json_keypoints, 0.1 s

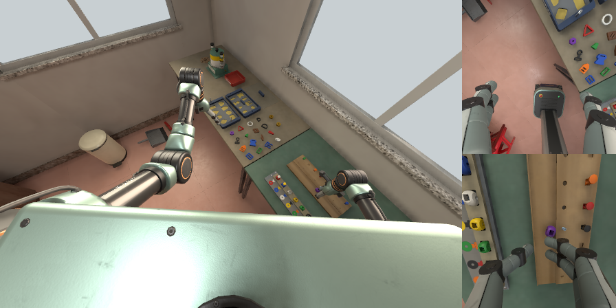R 332 -443 70, 3 -4 -100, 57 -82 5, 17, tips 0 -18 146, 12 17 146, -12 17 147. L 598 164 262, 0 0 -100, 0 -100 0, 126, tips 0 75 145, 12 -74 147, -12 -74 147. Base. Camera 118 2 853, 47 2 -88, 5 -100 0
{"right": {"points": [328.4, -438.4, 189.6, 321.4, -427.8, 68.8, 342.7, -458.6, 70.7], "thumb": [0.0, -17.6, 145.8], "index": [11.5, 16.6, 146.5], "middle": [-11.5, 17.2, 146.9]}, "left": {"points": [598.7, 164.3, 381.5, 598.4, 91.3, 261.5, 598.4, 237.4, 261.6], "thumb": [0.0, 75.1, 145.4], "index": [11.5, -74.1, 146.5], "middle": [-11.5, -74.1, 146.5]}, "base": [0.0, 0.0, 0.000]}

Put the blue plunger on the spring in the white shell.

{"right": {"points": [314.9, -490.0, 190.2, 308.0, -479.6, 69.4, 329.3, -510.3, 71.4], "thumb": [0.0, -17.3, 145.8], "index": [11.5, 16.2, 146.5], "middle": [-11.5, 16.9, 146.9]}, "left": {"points": [598.6, 164.1, 381.5, 598.5, 91.1, 261.5, 598.4, 237.2, 261.5]}, "base": [-0.1, -0.3, 0.000]}
